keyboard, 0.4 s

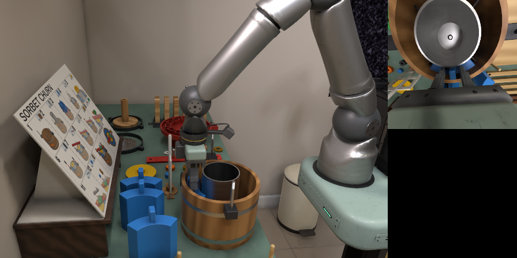R 11 484 730, 0 100 0, 13 0 -99, 36. Base. Camera 632, 1 41 91, 100 -3 0

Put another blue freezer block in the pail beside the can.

> r24 e1
